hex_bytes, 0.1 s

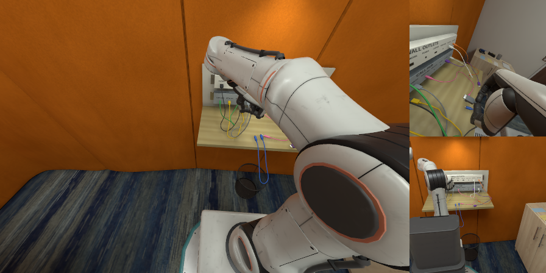R 208 381 482, 10 98 15, 98 -7 -21, 0, tips 25 54 154, 27 76 156, 9 62 97, -14 59 87, -31 57 79. Base. Camera 1418, 0 74 67, 100 0 0

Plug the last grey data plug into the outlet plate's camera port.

8B17367BF7FA8297BDFFF800800800800800800800800800800800800800800800800800800
